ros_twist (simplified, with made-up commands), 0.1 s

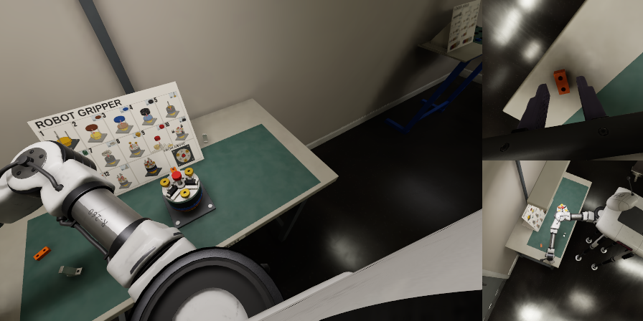R 429 534 885, 1 0 -100, 89 -45 1, 37. Base. Head -21 51. Camera 241 -27 1469, 59 -22 -78, -36 -93 0

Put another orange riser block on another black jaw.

twist: {linear: {x: -0.005, y: 0.002, z: -0.045}, angular: {x: 0.00, y: 0.00, z: 0.00}}
gripper: {position: 0.037}
cmd_vel: {linear: {x: 0.000, y: 0.000}, angular: {z: 0.00}}
head: {pan: 0.00, tilt: 0.00}
